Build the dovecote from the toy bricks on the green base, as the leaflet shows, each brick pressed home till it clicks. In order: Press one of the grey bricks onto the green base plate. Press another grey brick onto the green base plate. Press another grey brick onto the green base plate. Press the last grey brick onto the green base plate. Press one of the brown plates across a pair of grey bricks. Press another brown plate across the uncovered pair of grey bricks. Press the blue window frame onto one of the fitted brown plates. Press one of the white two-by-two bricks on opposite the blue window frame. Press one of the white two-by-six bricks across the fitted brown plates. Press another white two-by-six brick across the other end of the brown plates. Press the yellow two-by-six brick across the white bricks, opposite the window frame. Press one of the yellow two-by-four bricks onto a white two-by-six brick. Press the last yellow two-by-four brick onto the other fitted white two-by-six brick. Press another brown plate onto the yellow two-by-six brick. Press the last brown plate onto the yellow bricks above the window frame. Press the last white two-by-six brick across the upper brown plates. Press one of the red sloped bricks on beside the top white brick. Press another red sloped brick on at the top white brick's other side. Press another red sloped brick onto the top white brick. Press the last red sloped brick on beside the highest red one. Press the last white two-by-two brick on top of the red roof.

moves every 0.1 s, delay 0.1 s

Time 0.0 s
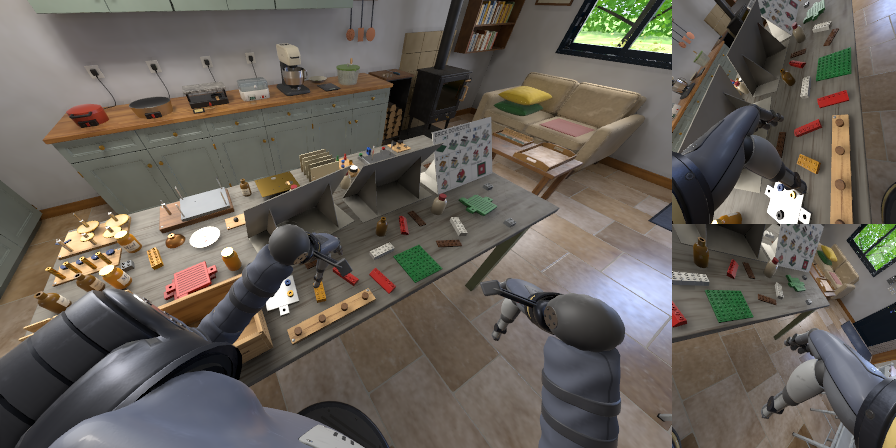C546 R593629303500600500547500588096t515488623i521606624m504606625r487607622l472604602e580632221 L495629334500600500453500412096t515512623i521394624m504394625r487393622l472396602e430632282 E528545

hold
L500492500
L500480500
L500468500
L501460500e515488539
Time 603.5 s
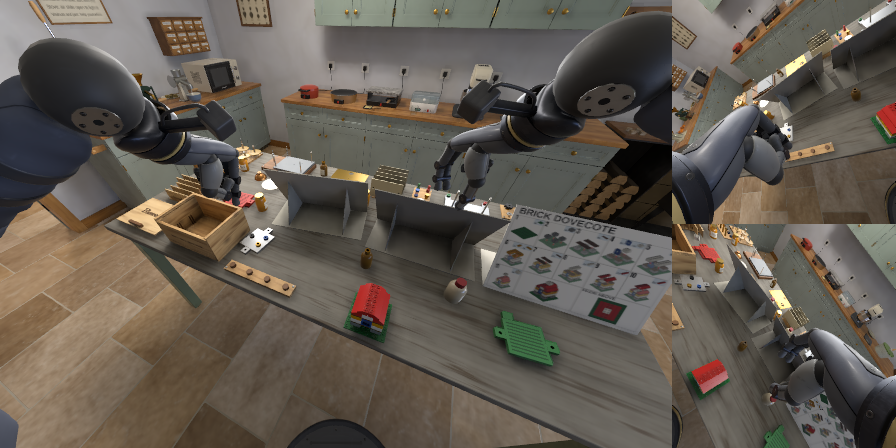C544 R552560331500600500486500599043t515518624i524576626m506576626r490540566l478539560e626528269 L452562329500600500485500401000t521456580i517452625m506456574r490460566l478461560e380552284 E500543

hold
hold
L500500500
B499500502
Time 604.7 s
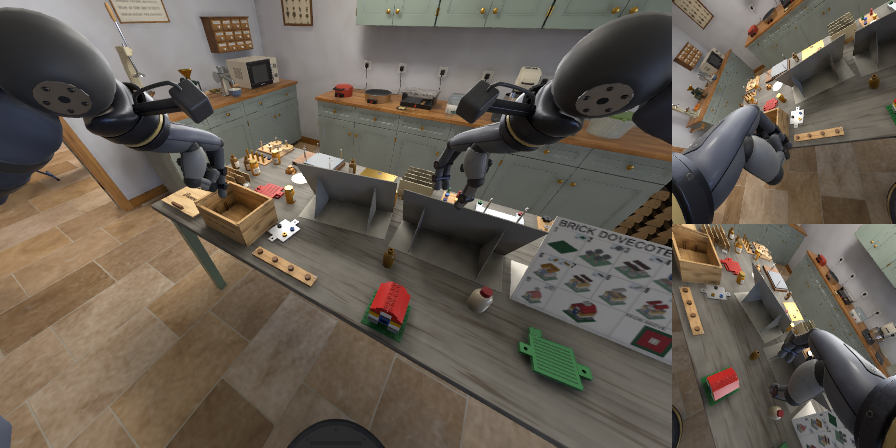C544 R551560331500600500486500599043t515518624i524576626m506576626r490540566l478539560e624527270 L449559330500600500486500401000t521456580i517452625m506456574r490460566l478461560e378551279 E500543

R500500499 B478499570
L499499499 B476498574
B475498578
R499499499 B475498580
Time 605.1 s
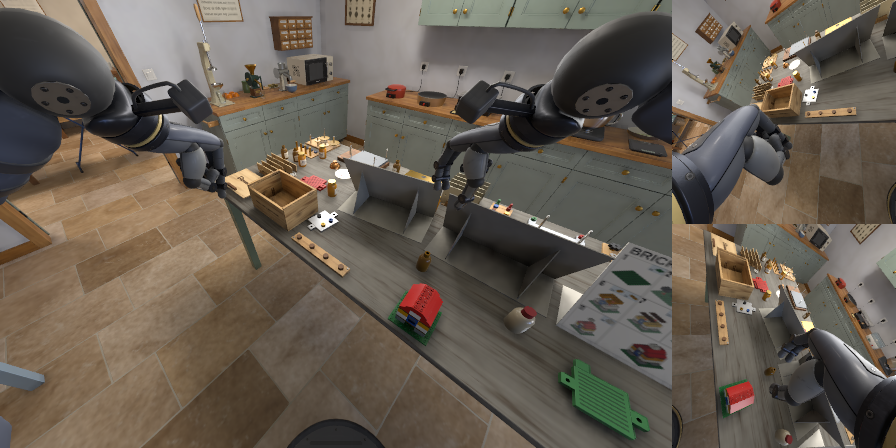C544 R551560331500600499486500599043t515518624i524576626m506576626r490540566l478539560e625527268 L449559329500600500486500401000t521456580i517452625m506456574r490460566l478461560e379551282 E500543

B474498582
B474498583
L501500499 B474498583
B474498581
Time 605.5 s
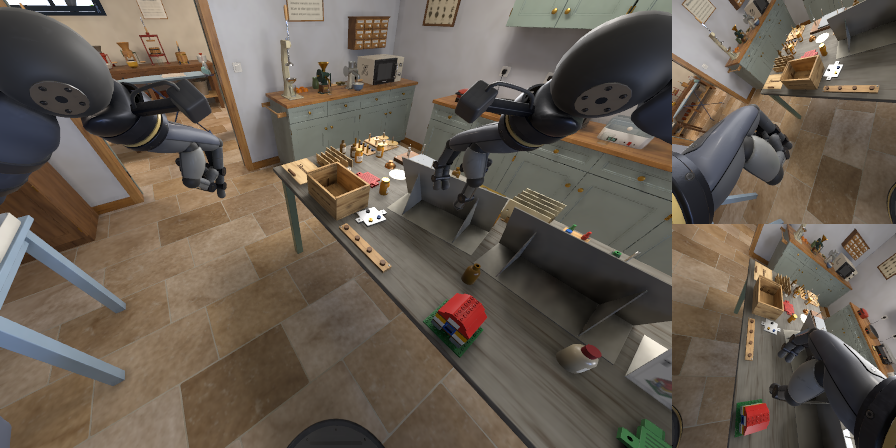C544 R551560331500600500486500599043t515518624i524576626m506576626r490540566l478539560e624527271 L449559330500600500486500401000t521456580i517452625m506456574r490460566l478461560e377551277 E500543

R500500499 B475498579
B476498576
B477498572
B479498566
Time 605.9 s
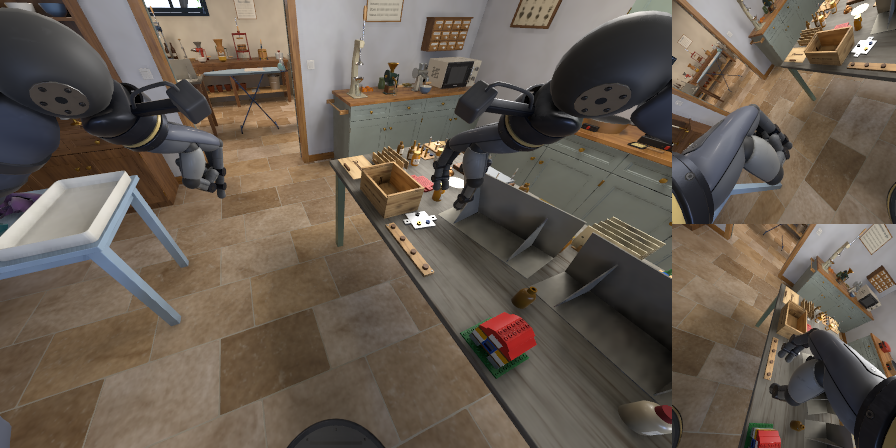C544 R551560331500600500486500599043t515518624i524576626m506576626r490540566l478539560e624527271 L449559329500600500486500401000t521456580i517452625m506456574r490460566l478461560e377551278 E500543

B481499560
B483499553
R502500500 L502500501 B485499547
B488499540
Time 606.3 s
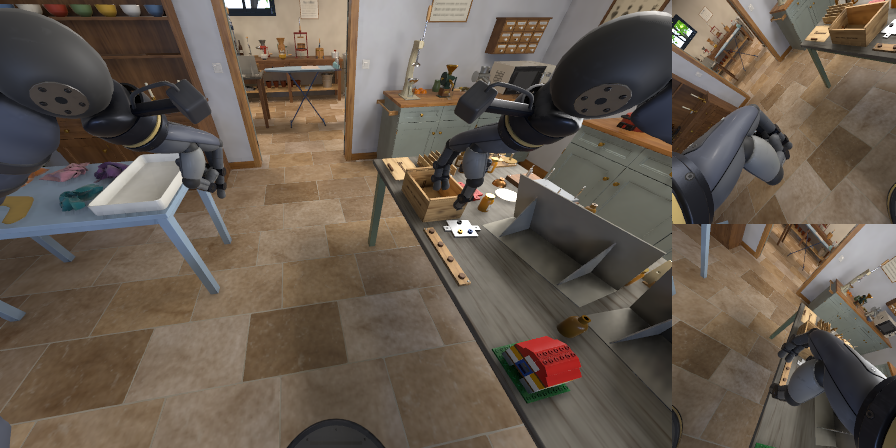C544 R551560331500600500486500599043t515518624i524576626m506576626r490540566l478539560e625527270 L449559329500600500486500401000t521456580i517452625m506456574r490460566l478461560e378551280 E500543

B490499531
B493499522
B496499513
R502501500 L502500501 B500499505
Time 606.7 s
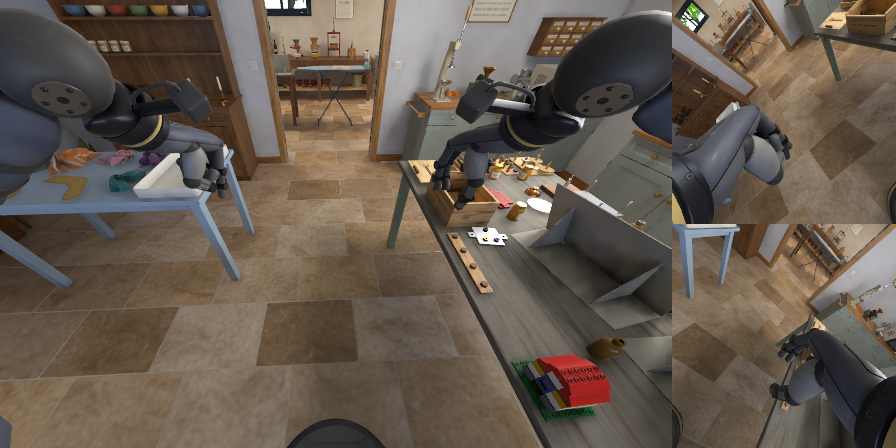C543 R551560331500600500486500599043t515518624i524576626m506576626r490540566l478539560e625527269 L449559330500600500486500401000t521456580i517452625m506456574r490460566l478461560e379551283 E500543

R502501501 B506499501
B514499500
B523500502
B531500504
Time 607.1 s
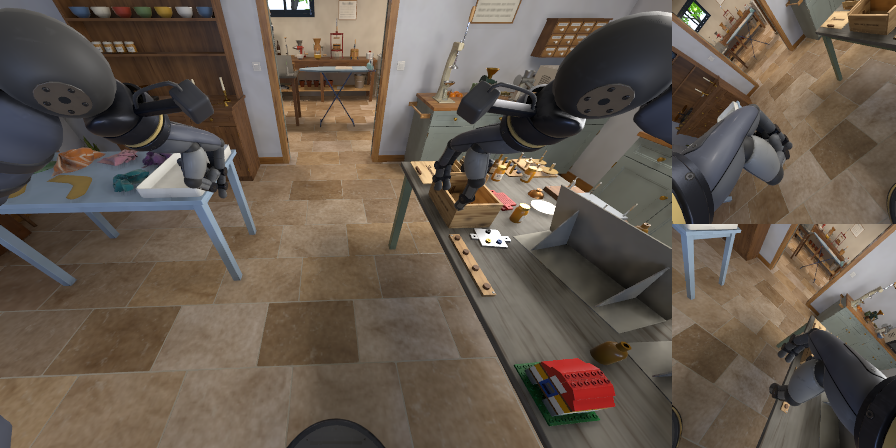C543 R552560331500600500486500599043t515518624i524576626m506576626r490540566l478539560e625528270 L449559330500600501486501401000t521456580i517452625m506456574r490460566l478461560e379551284 E500543

B539500504
B546500503
B553500503
B559500503
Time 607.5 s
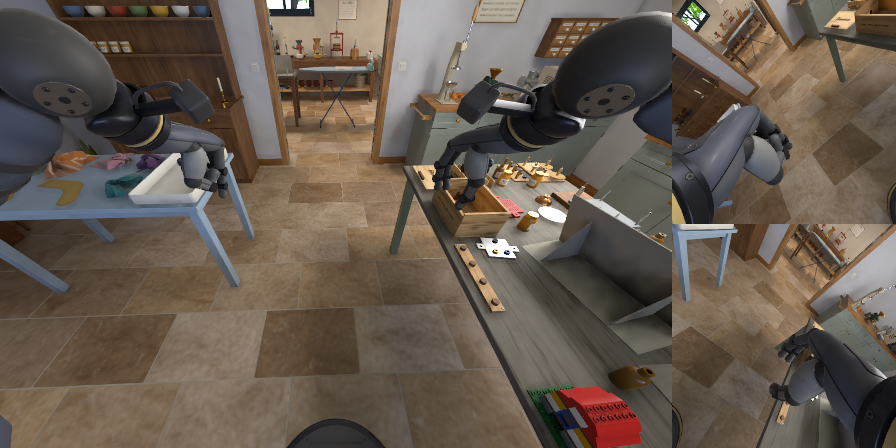C543 R552560331500600500486500599043t515518624i524576626m506576626r490540566l478539560e626528272 L449559330500600500486500401000t521456580i517452625m506456574r490460566l478461560e379551286 E500543

B564500502
B567500502
B569500502
B571501502
